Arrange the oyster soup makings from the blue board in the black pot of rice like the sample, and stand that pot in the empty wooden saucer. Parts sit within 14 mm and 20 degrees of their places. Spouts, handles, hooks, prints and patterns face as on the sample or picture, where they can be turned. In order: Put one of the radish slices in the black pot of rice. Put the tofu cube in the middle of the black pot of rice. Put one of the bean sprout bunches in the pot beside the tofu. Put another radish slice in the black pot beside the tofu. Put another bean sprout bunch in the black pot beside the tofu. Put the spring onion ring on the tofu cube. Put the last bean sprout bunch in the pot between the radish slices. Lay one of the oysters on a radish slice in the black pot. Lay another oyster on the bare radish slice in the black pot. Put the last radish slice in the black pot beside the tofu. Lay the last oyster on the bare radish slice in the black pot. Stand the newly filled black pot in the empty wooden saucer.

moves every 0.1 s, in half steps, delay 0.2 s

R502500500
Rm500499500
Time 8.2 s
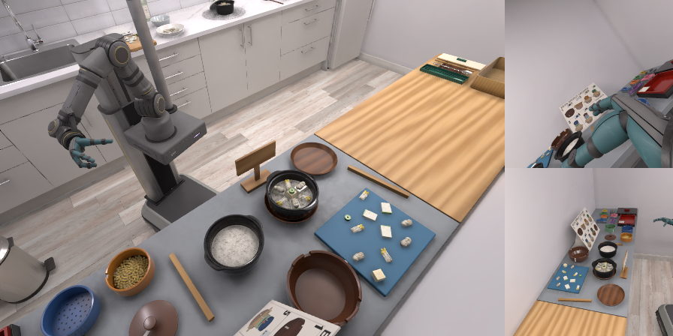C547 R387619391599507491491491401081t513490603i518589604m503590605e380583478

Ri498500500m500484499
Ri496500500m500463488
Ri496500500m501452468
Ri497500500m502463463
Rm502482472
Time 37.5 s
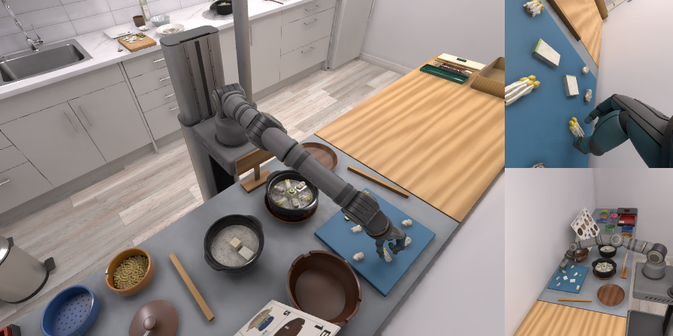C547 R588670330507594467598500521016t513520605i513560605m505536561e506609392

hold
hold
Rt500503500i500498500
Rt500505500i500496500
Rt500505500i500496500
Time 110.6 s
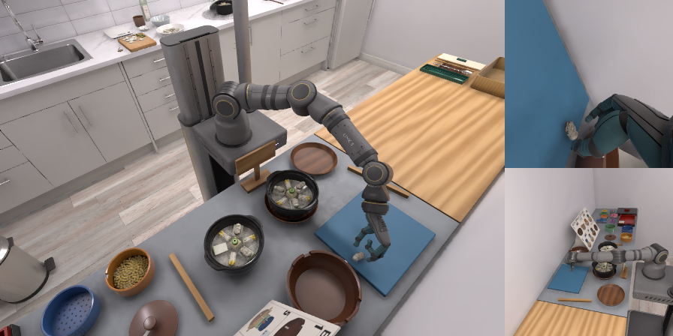C547 R570666330455587480541500409022t513515605i513563605m505537562e538606428

R496498499
hold
R498498500
hold
R500500500t500501500
R500514500i500499500
R500526498
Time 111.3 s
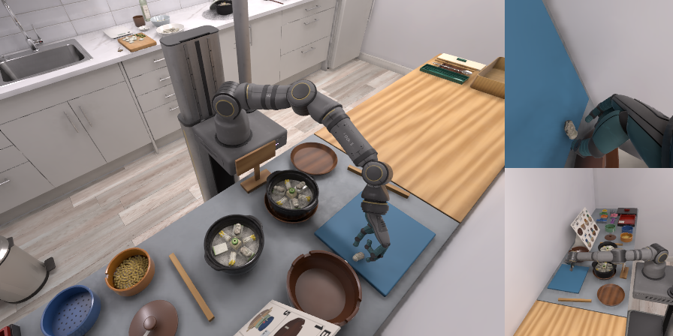C547 R570666330455587480541500409022t513515605i513563605m505537562e538606428

R498532498
R498528498
R498518500
hold
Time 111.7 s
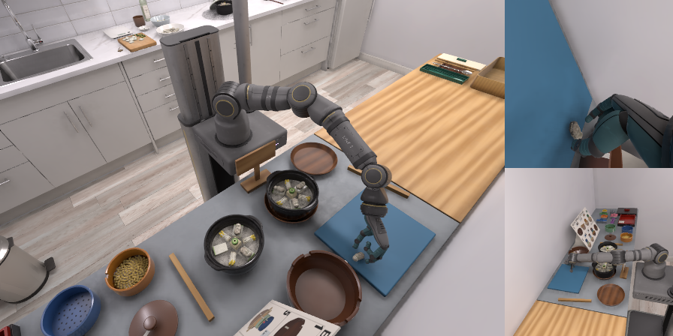C547 R570669330455587480541500409021t513516605i513563605m505537562e538608427

hold
hold
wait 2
Rt500506500i500495500
hold
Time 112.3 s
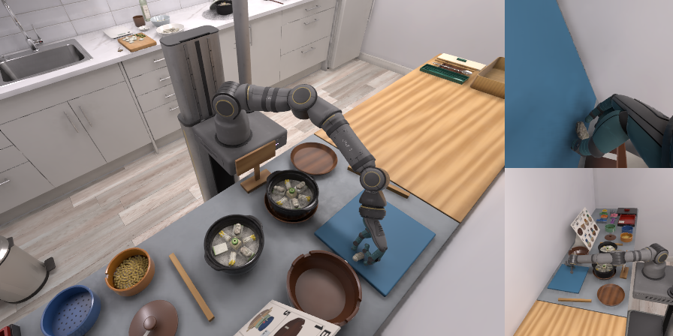C547 R570672330455587480541500409021t513516605i513563605m505537562e538609427

Ri500495500
Rt500505500i500495500
Rt500505500i500495500
Ri500495500
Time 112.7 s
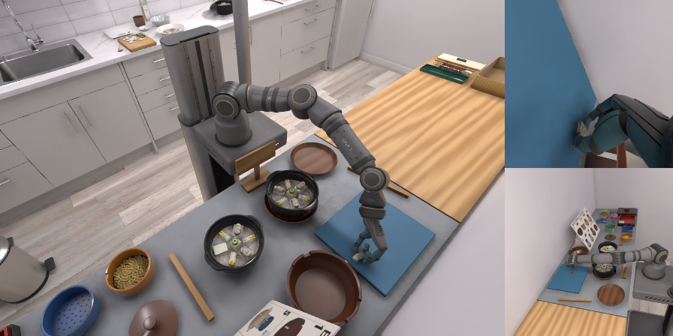C547 R570672330455587480541500409013t513521605i513558605m505537562e538609427

Rt500505500i500495500
Rt500501500i500498500
Rt500504499i500496499m500500499
Rm500500498
R498490500t500506499i501494499m500500497
